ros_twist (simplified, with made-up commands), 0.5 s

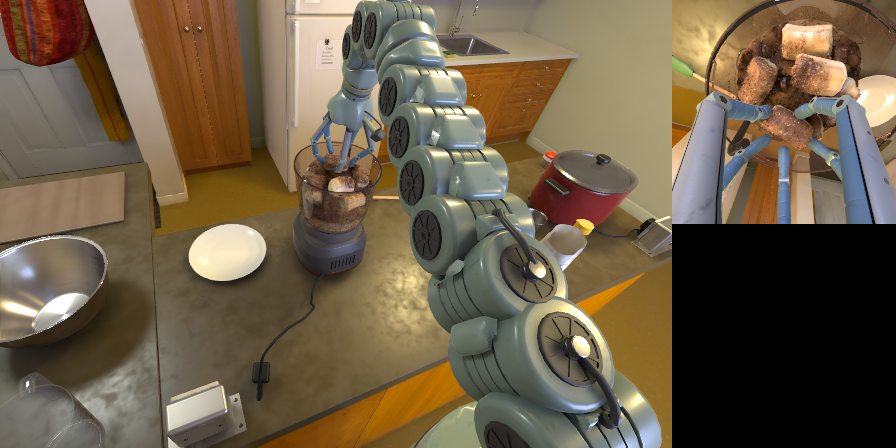R 273 -660 307, 11 -26 -96, 97 -19 17, 50, tips 0 -35 191, 31 -10 191, 21 29 191, -14 19 188, -22 -7 188. Camera 271 28 755, -2 -71 -70, -99 -7 10

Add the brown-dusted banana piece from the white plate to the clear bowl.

twist: {linear: {x: 0.001, y: 0.000, z: -0.021}, angular: {x: 0.00, y: 0.00, z: 0.00}}
gripper: {position: 0.035}
thumb: {thumb_x: 0.000, thumb_y: 0.000, thumb_z: 0.000}
index: {index_x: 0.000, index_y: 0.000, index_z: 0.000}
middle: {middle_x: 0.000, middle_y: 0.002, middle_z: 0.000}
ring: {ring_x: 0.000, ring_y: 0.000, ring_z: 0.000}
little: {little_x: 0.000, little_y: 0.000, little_z: 0.000}
